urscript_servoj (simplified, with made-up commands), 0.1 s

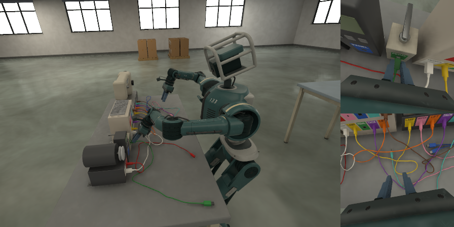R joints 95 96 -73 131 -86 86 26, 355 -371 172, 38 6 -92, 17 -99 0, 29. L joints 94 8 -104 88 -125 73 90, 563 -33 59, 62 0 -78, 0 -100 0, 17. Torso joints 344. Base. Camera 426 879 672, -9 -89 -45, -99 11 -3
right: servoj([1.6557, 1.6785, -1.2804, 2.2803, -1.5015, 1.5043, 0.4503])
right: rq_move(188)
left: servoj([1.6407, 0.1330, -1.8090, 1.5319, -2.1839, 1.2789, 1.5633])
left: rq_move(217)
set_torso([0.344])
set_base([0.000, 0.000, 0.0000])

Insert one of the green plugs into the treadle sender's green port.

right: servoj([1.6527, 1.6719, -1.2833, 2.2731, -1.5045, 1.5030, 0.4494])
left: servoj([1.6318, 0.1242, -1.8102, 1.4756, -2.1923, 1.2508, 1.5331])
left: rq_move(254)
